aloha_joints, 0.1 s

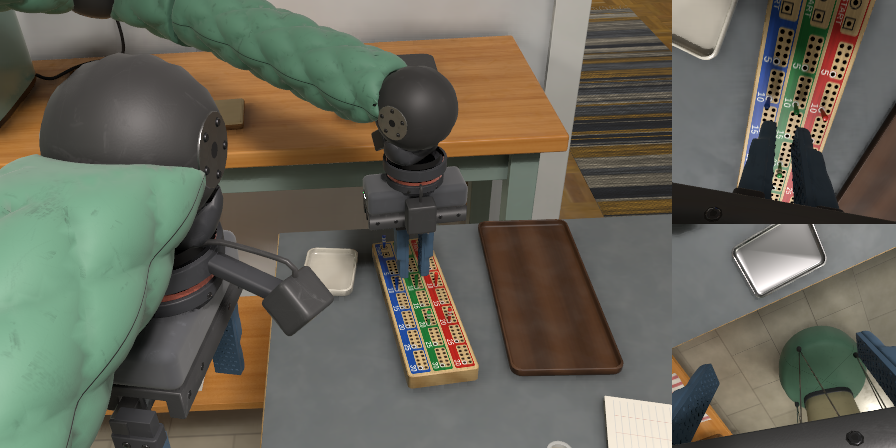R joints 74 21 -80 111 -103 99 -92, 634 95 246, 0 0 -100, 0 -100 0, 110. L joints 47 64 -60 97 71 -83 137, 735 501 69, 0 0 -100, 96 29 0, 14. Torso joints 775. Camera 799 -200 626, -18 80 -57, 98 18 -5
[0.822, 1.113, -1.042, 1.699, 1.240, -1.446, 2.390, 0.13, 1.294, 0.365, -1.396, 1.943, -1.795, 1.729, -1.604, 1.00, 0.775]

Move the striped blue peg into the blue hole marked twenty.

[0.799, 1.183, -1.046, 1.703, 1.272, -1.401, 2.339, 0.13, 1.293, 0.366, -1.397, 1.943, -1.796, 1.728, -1.605, 1.00, 0.776]
